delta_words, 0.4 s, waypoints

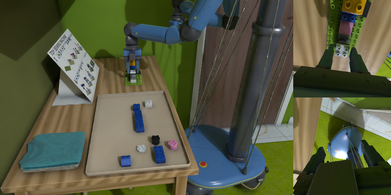R 182 416 1414, 0 100 -1, 78 0 62, 94. L -85 504 1142, -1 100 0, 100 1 8, 41. Base. Camera 574, -1 51 86, 100 2 0

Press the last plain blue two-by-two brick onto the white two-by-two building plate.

R right 0 L up 19 near 1 cw 1 B500500500
